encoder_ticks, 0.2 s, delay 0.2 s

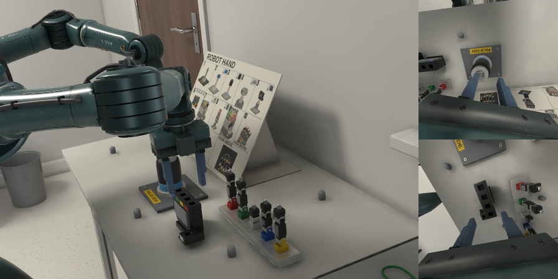R joints 108 64 -114 120 -88 79 -21, 389 -271 125, 1 0 -100, 97 -25 1, 56. L joints 100 5 -101 81 -79 81 -134, 455 -46 154, 1 0 -100, 48 88 0, 40. Torso joints 317. Base. Camera -57 -1090 567, 50 79 -36, 82 -56 -10
3271,2771,748,3411,1049,2942,1808,56,3186,2103,899,2974,1151,2974,527,40,317,0,0,2048

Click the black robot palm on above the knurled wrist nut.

3251,2710,745,3400,1041,2916,1796,56,3230,2279,884,3113,1162,2978,740,40,317,0,0,2048
